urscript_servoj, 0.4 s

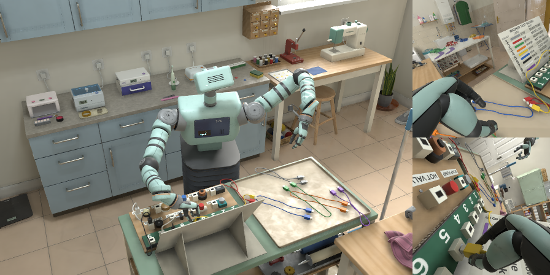R joints 75 37 -23 52 125 -102 -56, 664 -162 74, 29 20 -94, -20 97 15, 5, tips 10 27 105, 13 53 106, 6 37 54. L joints 59 130 -41 120 155 -49 31, 426 332 247, 0 -50 -87, -100 0 0, 15, tips 12 -20 104, 13 -59 105, 6 -36 62. Torso joints 184. Base. Camera 1917 -264 1320, -83 11 -55, 14 99 -2
servoj([1.3038, 0.6455, -0.4091, 0.9139, 2.1826, -1.7832, -0.9715]) # right
rq_move(239) # right
set_thumb([0.010, 0.027, 0.105]) # right
set_index([0.013, 0.053, 0.106]) # right
set_middle([0.006, 0.037, 0.054]) # right
servoj([1.0254, 2.2773, -0.7117, 2.0960, 2.7060, -0.8483, 0.5383]) # left
rq_move(208) # left
set_thumb([0.012, -0.020, 0.104]) # left
set_index([0.013, -0.059, 0.105]) # left
set_middle([0.006, -0.036, 0.062]) # left
set_torso([0.184])
set_base([0.000, 0.000, 0.0000])

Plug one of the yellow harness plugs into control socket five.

servoj([1.2601, 0.6608, -0.4042, 1.0227, 2.1155, -1.7240, -0.9909]) # right
rq_move(255) # right
set_thumb([0.011, 0.036, 0.103]) # right
set_index([0.013, 0.045, 0.104]) # right
rq_move(207) # left
set_thumb([0.013, -0.020, 0.104]) # left
set_middle([0.005, -0.037, 0.061]) # left
set_base([0.000, 0.000, -0.0001])
